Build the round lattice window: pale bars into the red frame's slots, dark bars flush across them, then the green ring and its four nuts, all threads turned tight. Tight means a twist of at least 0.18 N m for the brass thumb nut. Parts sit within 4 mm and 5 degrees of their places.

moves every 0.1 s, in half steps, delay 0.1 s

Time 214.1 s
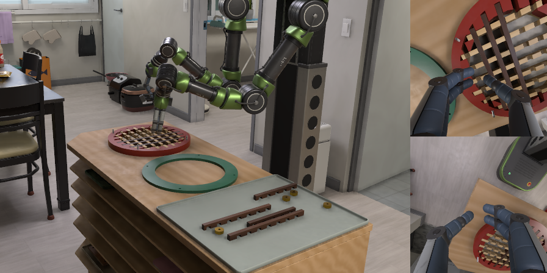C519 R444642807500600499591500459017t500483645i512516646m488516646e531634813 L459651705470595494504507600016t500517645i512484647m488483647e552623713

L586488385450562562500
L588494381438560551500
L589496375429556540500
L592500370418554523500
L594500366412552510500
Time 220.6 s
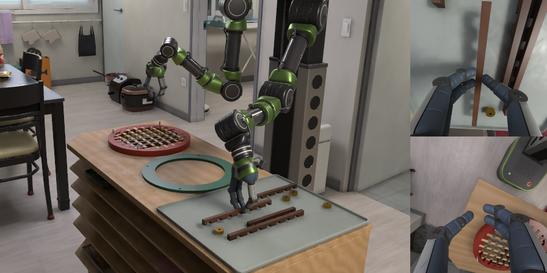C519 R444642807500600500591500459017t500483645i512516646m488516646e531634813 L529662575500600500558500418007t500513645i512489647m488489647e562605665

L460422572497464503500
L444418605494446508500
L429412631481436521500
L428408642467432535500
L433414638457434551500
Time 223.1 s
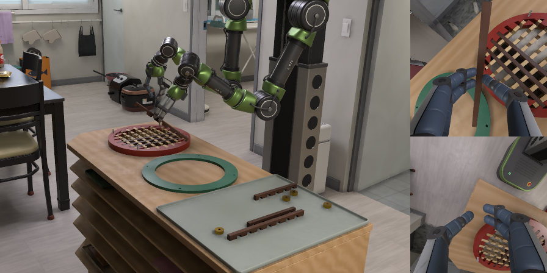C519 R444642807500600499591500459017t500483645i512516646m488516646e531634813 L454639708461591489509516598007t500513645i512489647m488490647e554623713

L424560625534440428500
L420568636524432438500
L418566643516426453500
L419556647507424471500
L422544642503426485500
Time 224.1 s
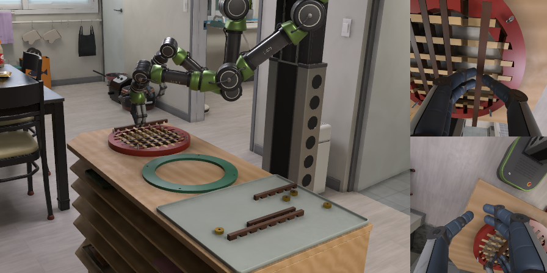C519 R444642807500600499591500459017t500483645i512516646m488516646e531634813 L431661749505600495444506582007t500513645i512489647m488490647e525602730

hold
L502506499500500503500
hold
hold
hold
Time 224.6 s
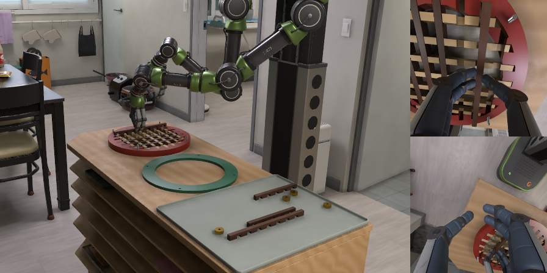C519 R444642807500600499591500459017t500483645i512516646m488516646e531634813 L431663749503600495443506582007t500513645i512489647m488490647e526602730

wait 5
L506498498
hold
hold
hold
hold
L504500499
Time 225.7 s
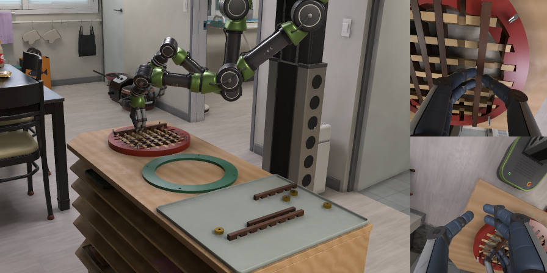C519 R444642807500600499591500459017t500483645i512516646m488516646e531634813 L431663749503600495443506582007t500513645i512489647m488490647e526603730

L507504496
L507506496501502502500
L506508495
L505506496
L503506497
L503506500
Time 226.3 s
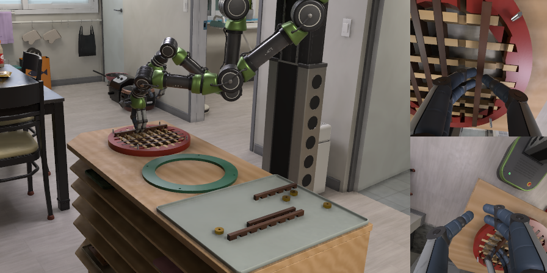C519 R444642807500600499591500459017t500483645i512516646m488516646e531634813 L432664748503600496444505583007t500513645i512489647m488490647e527604729

hold
hold
hold
hold
L502498499498498501500
hold
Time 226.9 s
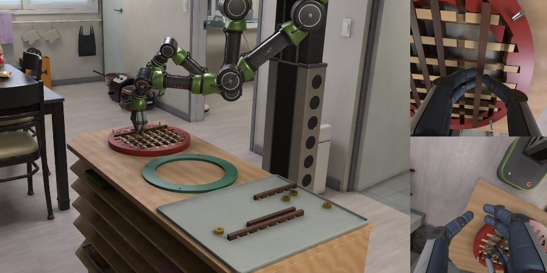C519 R444642807500600499591500459017t500483646i512516646m488516646e531634813 L432665748503600495444505583007t500513645i512490647m488490647e527604729

hold
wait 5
L502498499
hold
hold
hold
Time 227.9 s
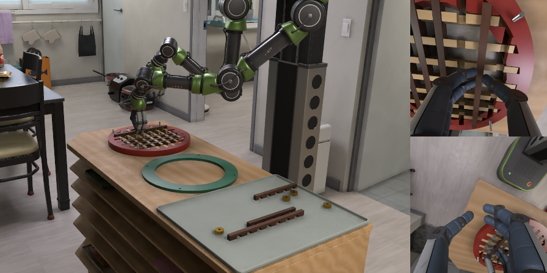C519 R444642807500600499591500459017t500483645i512516646m488516646e531634813 L432665748502600495443505582007t500513645i512490647m488490647e527604729

hold
Lt500494498i500505498m500505498
Lt500499500i500501500m500501500
L504500499t500502500i500498500m500499500
L504498499t500503500i500497500m500497500
L504490499t500503500i500496500m500496500
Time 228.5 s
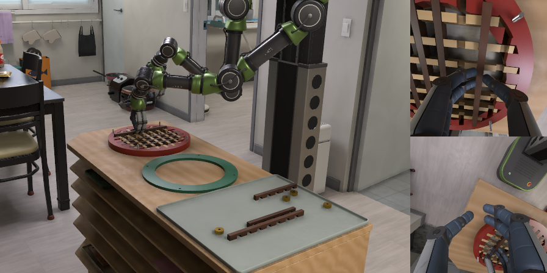C519 R444642807500600499591500459017t500483645i512516646m488516646e531634813 L432665748502600495443505582011t500516646i512488647m488488647e527604729

L503482500501500502500i500497500
L497478505505500503500t500501500i500497500m500496500
L492480512509500505500m500498500
L490492519
L488502520505500503500
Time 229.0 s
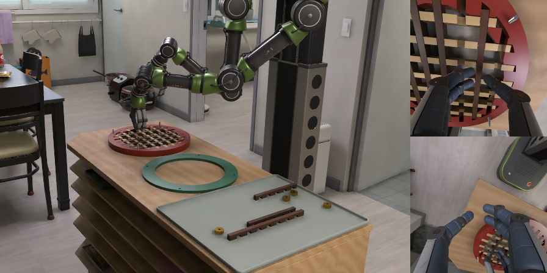C519 R444642807500600499591500459017t500483645i512516646m488516646e531634813 L431662750500600499443502582017t500518646i512484647m488484647e527604729

L493512516
L495514509
L500514503
L501510502
hold
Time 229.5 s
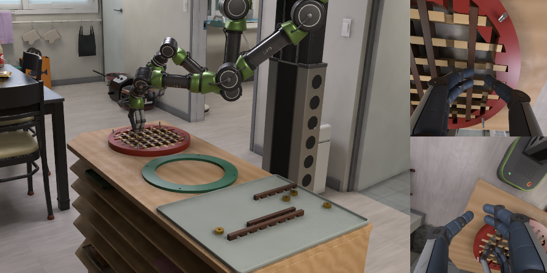C519 R444642807500600499591500459017t500483645i512516646m488516646e531634813 L429665752500600500443500582017t500518646i512484647m488484647e525602730

hold
hold
L503478500
L506456498500502500500
L514442486500508500500
